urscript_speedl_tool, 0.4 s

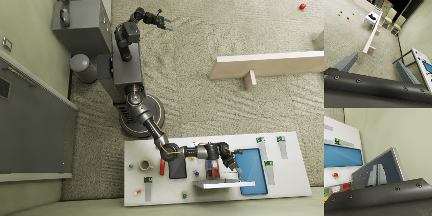R 446 1280 12, 64 51 -58, -1 -74 -67, 2. L 51 1425 1204, 91 41 -1, 11 -26 -96, 110. Base. Camera 1754, -2 95 31, 100 2 0

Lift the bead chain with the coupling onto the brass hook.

speedl(in_tool([-0.015, 0.034, 0.065, -0.09, -0.01, -0.07]), a=5) # right
rq_move(255) # right
speedl(in_tool([0.000, 0.000, 0.000, 0.00, 0.00, 0.00]), a=5) # left
rq_move(0) # left
set_base([0.000, 0.000, 0.000])
